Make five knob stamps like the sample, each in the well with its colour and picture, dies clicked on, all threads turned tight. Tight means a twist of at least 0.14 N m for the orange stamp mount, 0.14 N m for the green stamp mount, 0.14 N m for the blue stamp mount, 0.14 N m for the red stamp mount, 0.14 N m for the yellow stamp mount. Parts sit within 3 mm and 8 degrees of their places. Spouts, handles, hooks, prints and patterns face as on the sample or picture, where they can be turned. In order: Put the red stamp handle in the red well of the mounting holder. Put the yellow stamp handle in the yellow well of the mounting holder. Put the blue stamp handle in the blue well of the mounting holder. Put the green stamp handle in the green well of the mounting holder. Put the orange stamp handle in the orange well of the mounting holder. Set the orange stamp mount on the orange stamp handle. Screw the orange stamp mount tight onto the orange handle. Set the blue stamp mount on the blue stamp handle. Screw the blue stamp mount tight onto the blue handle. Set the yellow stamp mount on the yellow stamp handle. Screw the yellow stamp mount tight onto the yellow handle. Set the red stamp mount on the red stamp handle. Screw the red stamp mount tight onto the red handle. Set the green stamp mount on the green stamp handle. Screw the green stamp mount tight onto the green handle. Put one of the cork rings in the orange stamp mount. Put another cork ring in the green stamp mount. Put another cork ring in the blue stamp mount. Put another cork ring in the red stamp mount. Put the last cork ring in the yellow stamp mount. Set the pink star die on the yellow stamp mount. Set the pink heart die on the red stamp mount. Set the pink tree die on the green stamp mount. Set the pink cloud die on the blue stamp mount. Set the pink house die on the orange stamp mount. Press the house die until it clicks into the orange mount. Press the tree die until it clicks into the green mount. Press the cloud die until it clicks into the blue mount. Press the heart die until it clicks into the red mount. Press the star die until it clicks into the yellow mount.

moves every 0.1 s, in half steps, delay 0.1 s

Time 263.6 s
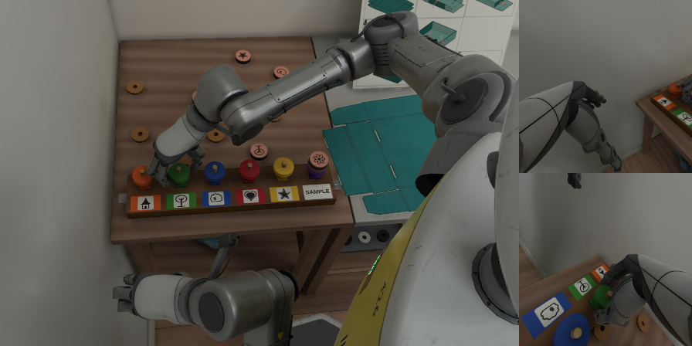C559 R475720375500600502421501439050t513518634i526583636m507584635r489544570e575651417 L475700307497594535600502504104t509510633i525388635m506387635r489387631e518707223

R498494501496398498500
R498494497496396498500
R498494497499394498500
R499494496499396498500
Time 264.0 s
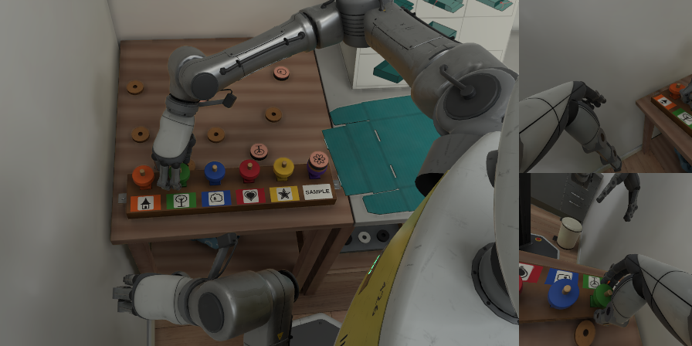C559 R475720375500600500473500404049t513518634i526583636m507584635r489543571e562643419 L475700307497594535600502504104t509510633i525388635m506387635r489387631e519707223

R499494496499396498500
R498494497500396497500
R498496497500410497500
R499496496500448497500
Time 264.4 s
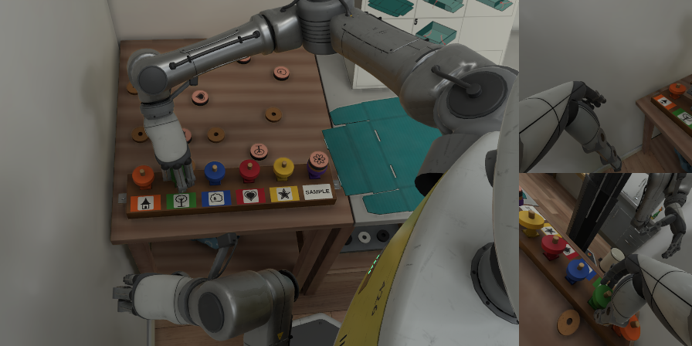C559 R474720375499600500544500410049t513518634i526583636m507584635r489543571e543643413 L475700307497594535600502504104t509510633i525388635m506387635r489387631e519707223

hold
hold
hold
R502498499502502499500t501503500i499496500m500497500
